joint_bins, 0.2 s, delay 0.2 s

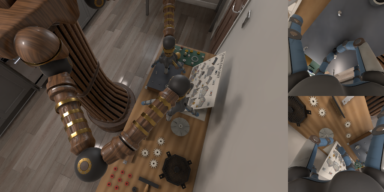R joints 55 87 -82 114 91 -98 -31, 621 -253 1159, 0 1 -100, 1 100 1, 31, tips 0 -25 179, 145 0 159, 0 25 179, -145 0 159. L joints 45 89 -114 120 -110 68 -13, 578 158 941, 11 0 -99, -7 -100 0, 15, tips 0 17 162, 126 0 172, 0 -18 162, -127 0 171. Torso joints 421. Base. Camera 558 -538 1938, -11 39 -91, 98 22 -2

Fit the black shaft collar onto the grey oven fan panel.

116 128 124 100 123 133 115 40 128 128 128 128 128 128 128 128 128 128 128 128 129 130 130 130 130 129 128 29 128 129 128 128 128 128 128 127 128 128 128 128 122 128 128 128
